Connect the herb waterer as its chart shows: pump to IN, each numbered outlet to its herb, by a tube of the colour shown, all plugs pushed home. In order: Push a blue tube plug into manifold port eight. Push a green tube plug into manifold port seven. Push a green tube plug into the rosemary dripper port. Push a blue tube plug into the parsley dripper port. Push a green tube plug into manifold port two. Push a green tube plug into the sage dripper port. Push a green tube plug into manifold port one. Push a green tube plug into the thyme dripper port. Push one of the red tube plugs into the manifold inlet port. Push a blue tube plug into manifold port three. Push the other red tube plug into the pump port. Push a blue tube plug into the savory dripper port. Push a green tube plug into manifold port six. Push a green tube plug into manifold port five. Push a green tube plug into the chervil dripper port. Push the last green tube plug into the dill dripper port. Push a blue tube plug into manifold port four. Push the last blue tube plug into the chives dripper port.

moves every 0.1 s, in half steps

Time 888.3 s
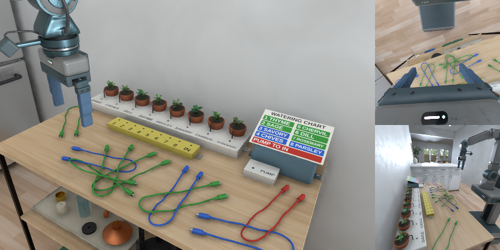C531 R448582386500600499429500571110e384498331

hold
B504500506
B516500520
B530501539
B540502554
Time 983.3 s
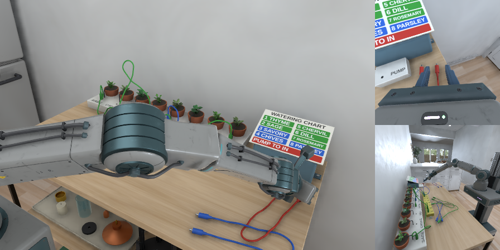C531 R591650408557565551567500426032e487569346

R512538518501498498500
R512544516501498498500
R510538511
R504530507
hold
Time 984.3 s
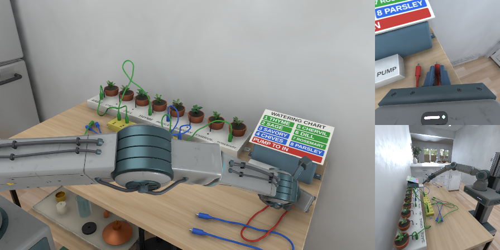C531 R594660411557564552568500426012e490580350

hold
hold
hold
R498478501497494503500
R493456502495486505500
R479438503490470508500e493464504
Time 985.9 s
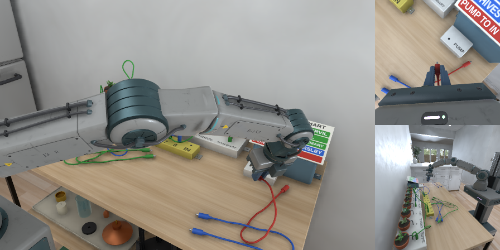C531 R557641411487593535593499537012e486564359

R434494501476436490500e481454516
R435492504477438486500
R438490509479438484500
R440490515480438480500
R443492520483440479500
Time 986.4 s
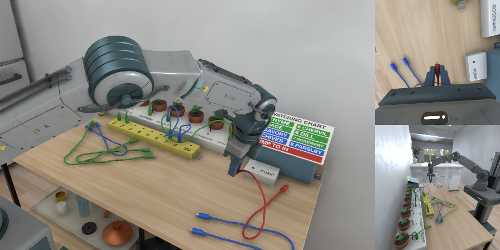C531 R540639413490599509556499583012e479549364

R444490525486440476500
R446490531488440474500e457440514
R446490540491442471500e457444514
R448490548494442469500
R449490559498442468500
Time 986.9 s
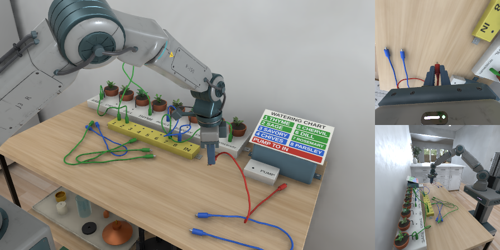C531 R526637423515599501503499600012e467533368

R451490568500442469500
R451490576504442468500
R453488585509444467500
R451488591512444468500
R452490589516446471500e457478538
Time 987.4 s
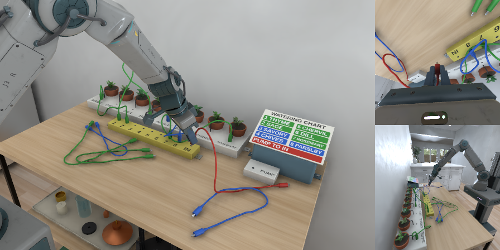C531 R513634446538590523450499587012e454523378

R468498568514462479500e468488537
R484506543510478486500e475498539
R495510534509484490500e476502543
R489518532508484494500e462504565
R491518533506484493500e441508590
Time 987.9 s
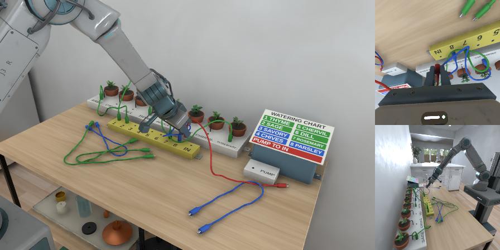C531 R508637457540583539432498574012e446522390

R507522537509490490500e441524600
R523532539509494488500
R533538531507498489500
R526534526506500493500
R513520512
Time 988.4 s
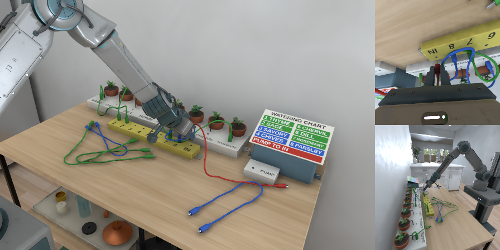C531 R514645466545576546429499571012e437532411

R505508503
R500500500501500498500
hold
hold
hold
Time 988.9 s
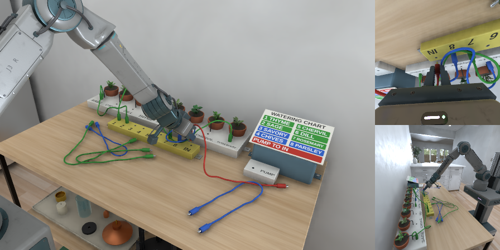C531 R514646466546576547429499571012e436533413

R501508498498500499500
R499514498496500499500
R499518498
R500518500
R500520500
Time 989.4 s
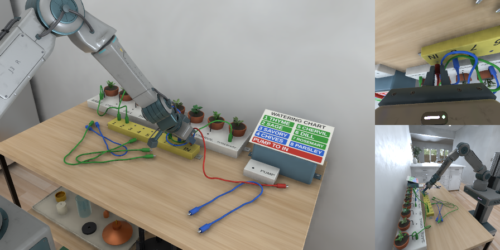C531 R514649466546576545429501571012e436536416

R496522499
R497526497
R497530497
R497528497
R495518497
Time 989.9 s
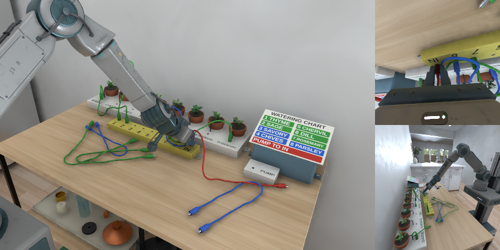C531 R514651466547575547429501571012e435538419

R496510499
R498500499
R500498500498500501500
hold
hold
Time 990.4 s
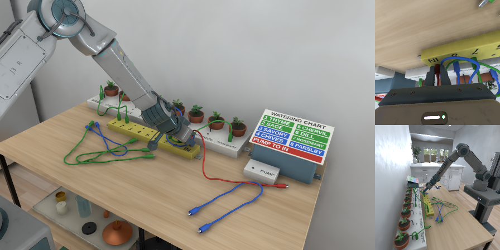C531 R514651466547576545429501571012e436537418

R498496499500500500510
hold
hold
R500500500
R498500499
R490486491
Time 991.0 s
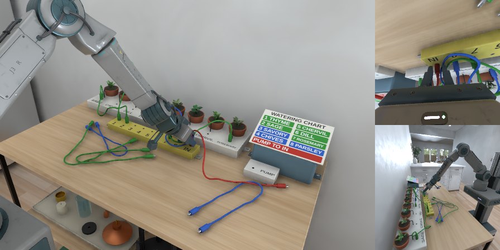C531 R514651466547576545429501571022e435537418

R480468480
R470448465498500501500
R466442458497500505507
R477462463494500509500e503450441
R494484474491500510500e524472448
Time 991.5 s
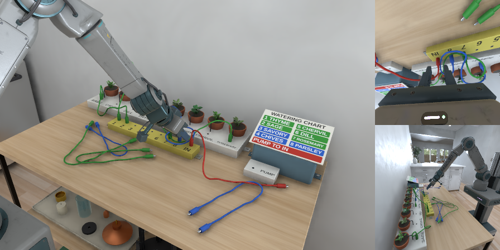C531 R507639457544578544429500571029e432524407

R499504479489502512500e552484437
R499504479489502510500
R505492481492500508500
R505488483492500506500
R506486479492500508500e565510409
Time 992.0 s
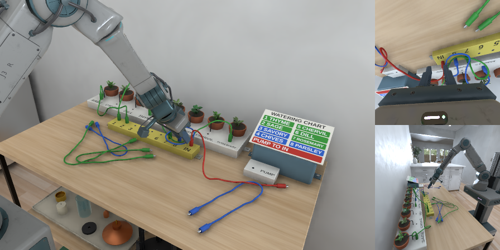C531 R507639452538585536430501572029e449522385

R498490483492500508500e549512430
R501492482493500511500e534510451
R504498468483502518506e542522451
R511504443469504533500e563544440
R516508422459504545509e569558450
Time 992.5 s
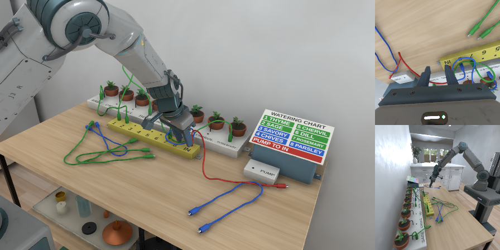C531 R508637443524595520431502573035e462528369

R516510415456502549500e560564474
R514514417456502550503
R516518413456504550500
R519522412456504550500
R517526411456504549500
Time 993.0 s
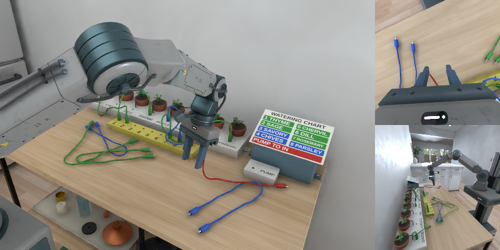C531 R513640420478596481433499574043e477547368

R519530410454504548503
R521532410454504548500
R518530424462504542500
R513526443472504530500
R507516465481502518500
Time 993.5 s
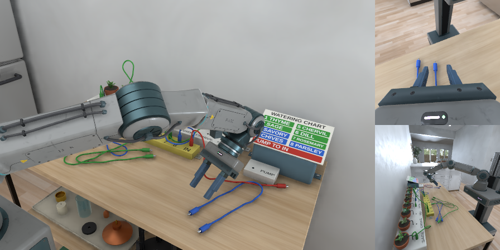C531 R518647399443568454436499577046e485575377

R504508485
hold
hold
hold
hold
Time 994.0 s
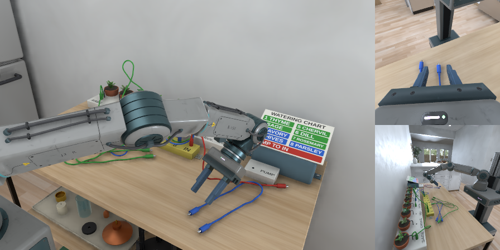C531 R518648397441565452436500577046e486578378

R493512496498500501492
R486526492498498501486e506508491
R484536490498498501500e505510483
R486540490e504512491
R491536494e503514495
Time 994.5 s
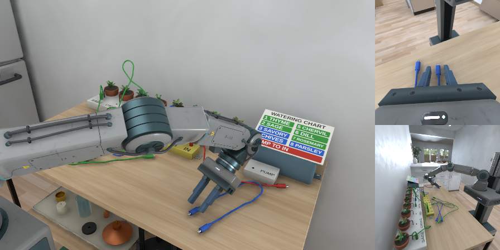C531 R515657395441563450436500577032e486581376

R495526497e502512499
R498516499
R498506499
hold
R500500500500500500468
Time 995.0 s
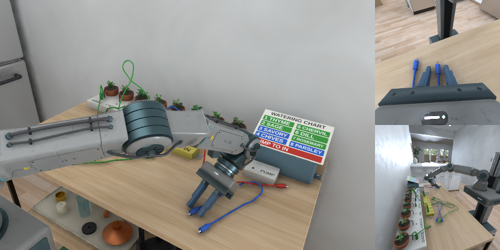C531 R515659394441563450436500577030e487582376

hold
hold
hold
hold
hold
R500480500502500499500
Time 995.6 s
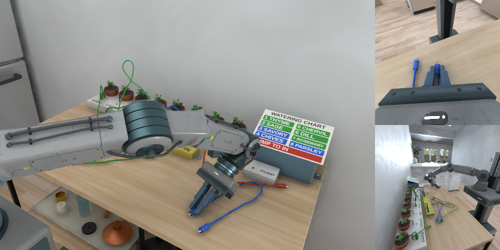C531 R515659394441563450436500577012e487582376

R497458503503498497500
R485436511508496492500
R467432522512494487500
R445448537515492483500
R425472551517490484500e472412482
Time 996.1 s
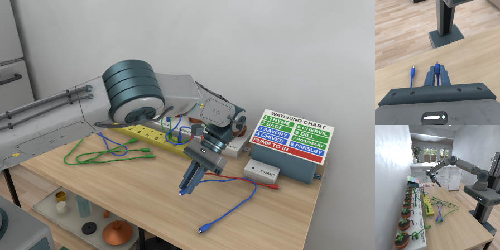C531 R506645401451574454431500573012e483561371

R415486556517490484500e471424486
R413490558517490484500e468432496
R412492560519490484500e465438501
R412494560519490484500e464444505
R413492558519492484500e463446509
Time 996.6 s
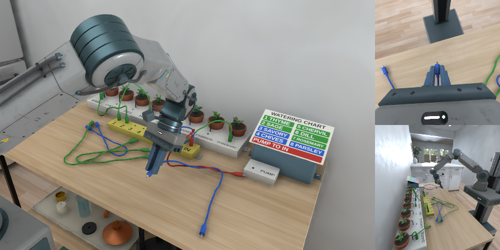C531 R481642416468587463424501566012e473542371

R414490560519490484500e463450513
R412492560520490487500e463456515
R412492560520490487500e460460518
R413490562521490485500e457462522
R415490565521490485500e456464526
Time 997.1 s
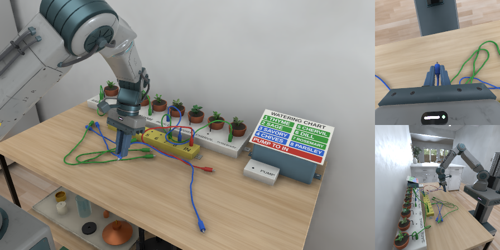C531 R458640433485596478419501558012e462530376

R420490570525488484500e455466530
R429488581530486481500e453466531
R447486594537486479500
R470486606543484476500
R504484613548484475500
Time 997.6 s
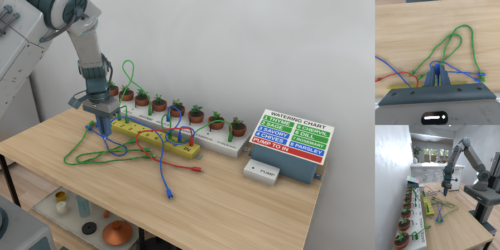C531 R444637458505599509412500547012e449522385

R531484611550484476500e467488522
R550484608549486478500e473494524
R554486601547488479500e466496535
R542496577535490484500e465498538
R530506551523494490500
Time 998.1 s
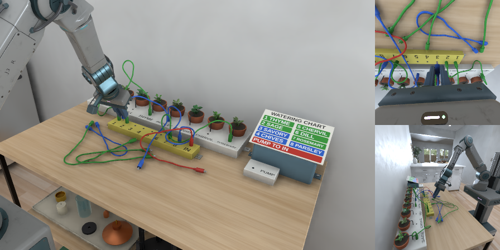C531 R454635483518586547407500536012e441520393

R527510540517498492500
R523514537514498493500
R523528539514498495500
R524538543514500495500
R520538540512500495500
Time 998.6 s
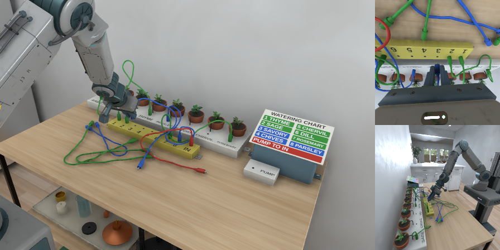C531 R459643494521579558406500534012e446529400

R512532532509500496500
R506518516
hold
hold
hold
hold
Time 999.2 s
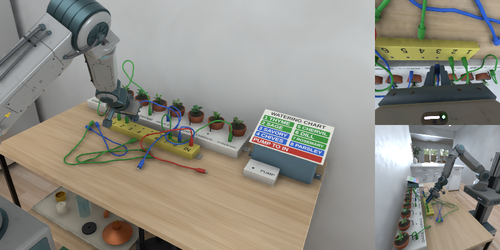C531 R461646497522577560406500534012e453536401

R500500500
hold
R500502500
R498508499502500501500
R498514499
R500518500502500501500
R500518500
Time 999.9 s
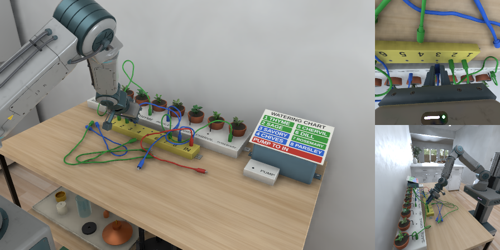C531 R460649497522576561406499534012e456539401

R501518498
R501522498e509514506
R499526496
R500528494
R499528496
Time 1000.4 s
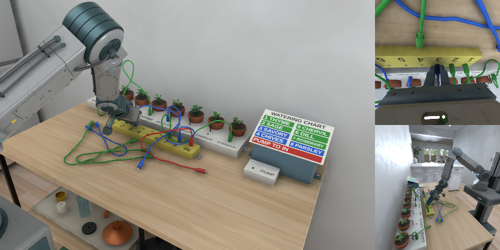C531 R460652497522575563406499534012e460543401

R500518494
R501510496
R501500498
R500498500
hold
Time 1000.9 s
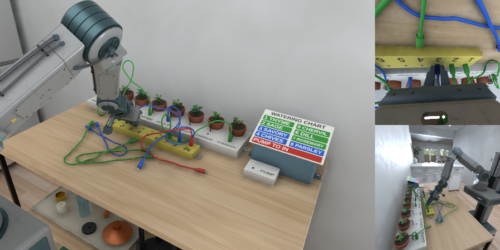C531 R460652497521576561406499534012e458542402

R501496498
hold
R501496498500500500511
hold
hold
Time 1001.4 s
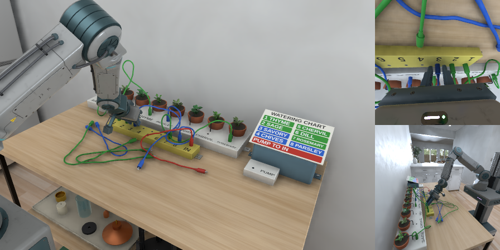C531 R460651497521576561406499534023e458541402

hold
R499498498
R495486488
R492470475
R488450460498498499500
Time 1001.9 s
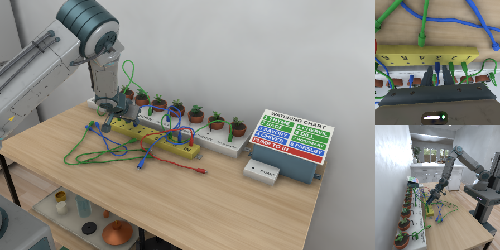C531 R459648494521576561406499534023e457538399

R486444449496496501504
R493460455491494502500e453440473
R504484468489492503500e448454495
R508494477486488505500e442462510
R508496477484488504500e420462529
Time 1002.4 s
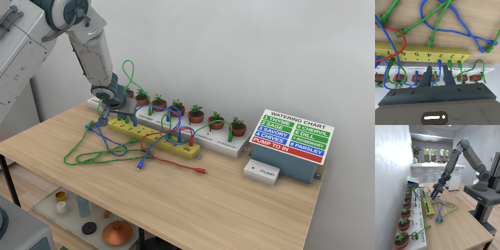C531 R459639483516582556404500528027e445524394

R507492479487488503500e398464542
R507488479489488503505
R516490469480482505500
R530496458468474504500
R538502448458468501504
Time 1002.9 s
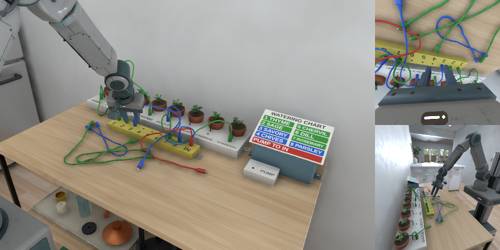C531 R462637476504591542401499511032e421519405

R549506440452462500500
R555508438451460498503
R557510439452458494500e487546559
R559512441453458490503e473558572
R559514447454456486500e467566572
